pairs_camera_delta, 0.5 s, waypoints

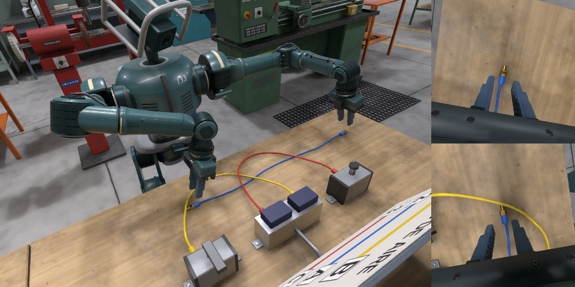R -58 136 767, -13 86 48, -49 -48 73, 30. L 492 -91 989, 31 69 66, 48 49 -73, 30. Base. Camera 632, -9 -80 -59

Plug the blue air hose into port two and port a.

R: position x=+1 y=+47 z=+32 rotation rx=+0.1 ry=+0.6 rz=+0.5 | L: position x=+2 y=+47 z=+31 rotation rx=+0.0 ry=-0.2 rz=-0.2 | base forward=+0 left=+0 turn_left=+0.0
